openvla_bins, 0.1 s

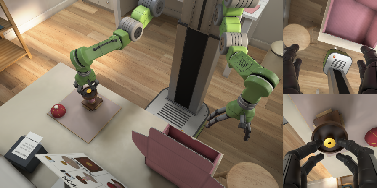R -276 -30 1131, -12 48 87, -82 44 -35, 29, tips 18 -22 146, 18 23 146, -18 22 146, -18 -22 146. L 336 134 866, -13 67 73, -94 -31 12, 126, tips 18 74 147, 18 -74 147, -18 -74 147, -18 74 147. Base. Camera 974, -1 -63 -78

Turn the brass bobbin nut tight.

127 129 127 127 102 95 60 128 128 128 128 128 128 128 128 128 128 128 128 128 128 128 128 128 128 255 128 128 128 128 128 128 128 128 128 128 128 128 128 128 128
